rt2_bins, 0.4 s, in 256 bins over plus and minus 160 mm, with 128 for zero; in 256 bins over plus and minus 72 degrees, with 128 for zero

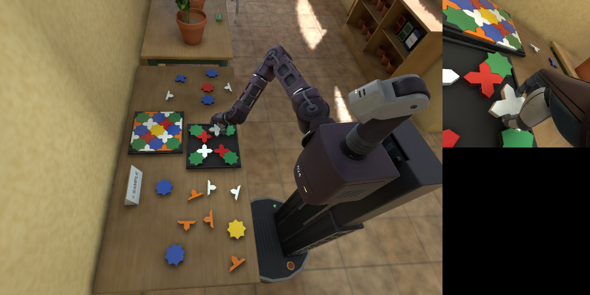R 326 -423 52, 0 -1 -100, 66 -75 1, 20, tips 12 16 104, 13 61 105, 5 37 55, -8 34 49, -18 34 45. Base. Camera 455 254 979, -12 -52 -85, -99 14 6

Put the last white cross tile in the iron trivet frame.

0 118 149 125 128 128 127 242 129 140 124 129 117 125 128 128 127 128 128 128 128 129 128 128 128 128
